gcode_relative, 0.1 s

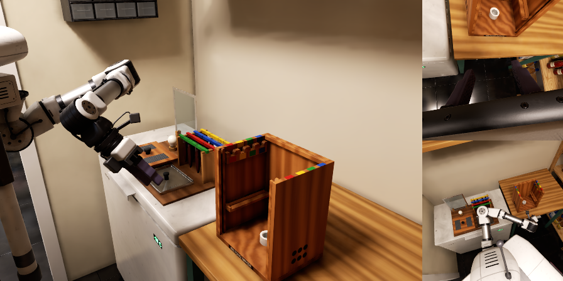R 314 -477 1104, 39 -52 -76, -30 -85 42, 62. Base. Camera -208 -1011 1504, 77 52 -38, 55 -83 -3

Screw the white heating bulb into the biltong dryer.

G91 G1 X17.6 Y-4.4 Z-12.1 A-2.2 B-2.6 C-2.7 S61.6
